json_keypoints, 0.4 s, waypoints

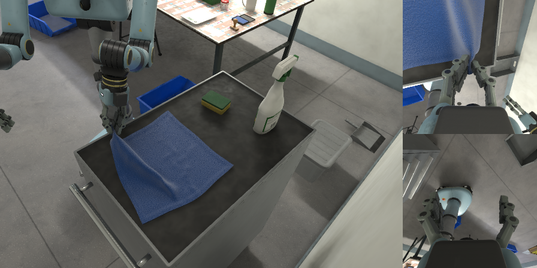R 516 -241 949, 0 0 -100, 0 -100 0, 104. L 581 190 1044, 26 -13 -96, 59 -76 27, 6. Camera 1144 423 1665, -67 4 -74, -2 100 7
{"right": {"points": [516.2, -241.6, 1069.5, 516.0, -179.5, 949.5, 516.0, -303.4, 949.4]}, "left": {"points": [549.8, 206.2, 1158.4, 588.5, 180.5, 1047.1, 573.4, 200.0, 1040.2]}}

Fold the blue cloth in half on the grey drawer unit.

{"right": {"points": [516.0, -241.2, 1069.5, 516.0, -179.3, 949.5, 516.0, -303.3, 949.5]}, "left": {"points": [484.5, 259.3, 1184.7, 536.0, 224.7, 1081.2, 525.4, 245.2, 1072.1]}}
